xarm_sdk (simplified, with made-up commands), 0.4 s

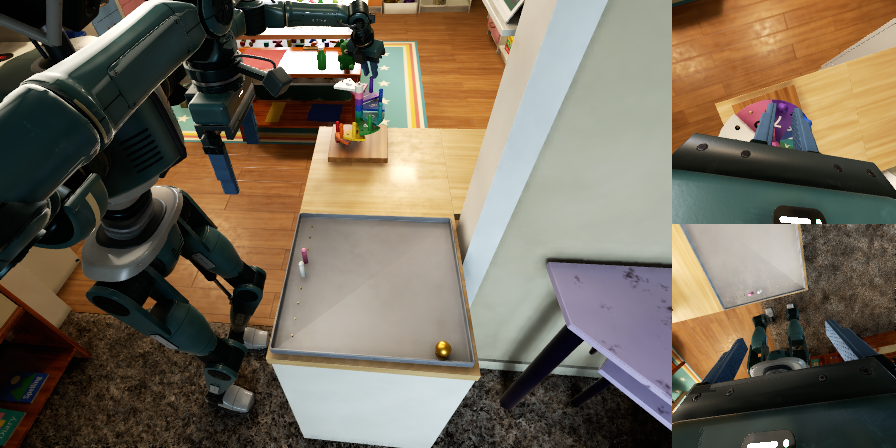R 332 -120 469, 0 0 -100, 0 -100 0, 110. L 506 644 249, 18 32 -93, 87 -50 0, 22. Base. Camera 531 -546 801, -10 67 -74, 99 10 -4
right.set_servo_cartesian([331.6, -120.0, 469.2, -180.0, 0.0, 0.0])
right.set_gripper_position(850)
left.set_servo_cartesian([505.7, 644.3, 248.9, -179.9, -21.9, 60.1])
left.set_gripper_position(174)
base.move(0.0, 0.0, 0.0)

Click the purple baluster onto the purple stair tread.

right.set_servo_cartesian([331.8, -120.2, 469.2, -180.0, 0.0, 0.0])
left.set_servo_cartesian([505.1, 643.7, 251.4, -179.8, -21.8, 60.1])
left.set_gripper_position(4)
base.move(0.0, -0.1, 0.0)
